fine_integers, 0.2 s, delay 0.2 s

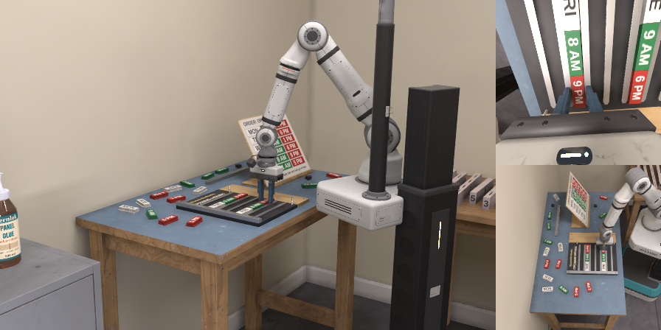R 315 293 33, 0 1 -100, 92 39 0, 29. Base. Camera -1412 1518 669, 81 -54 -24, -55 -83 0
31527,29348,3319,-17335,-26096,-73,2893,0,0,0

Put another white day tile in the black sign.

36220,31592,6004,-12391,-28669,-386,2893,3,1,3
